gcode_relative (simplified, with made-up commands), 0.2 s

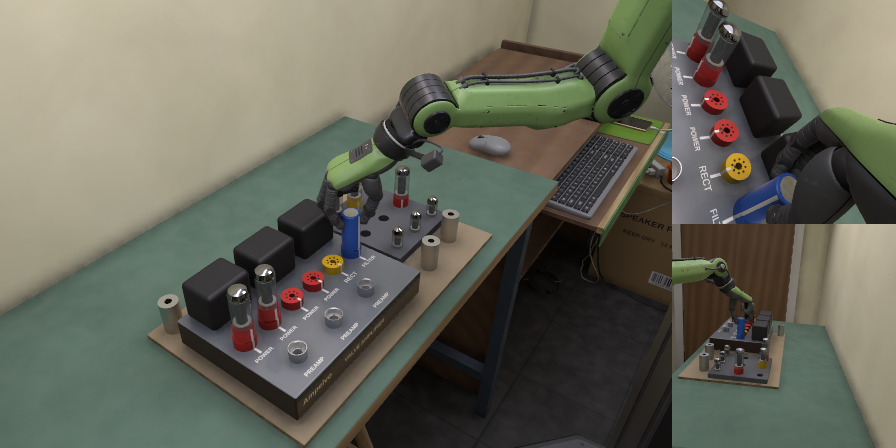R 460 -284 137, -1 -12 -99, 98 -19 1, 22, tips 14 27 124, 24 64 125, 7 65 124, -10 43 57. Base. Camera 635 435 653, -17 -80 -58, -98 21 -1

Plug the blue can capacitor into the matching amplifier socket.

G91 G1 X0.5 Y0.9 Z-4.1 A0.0 B0.0 C0.0 S7.2
M100 (ring) 0.0 0.1 -1.3
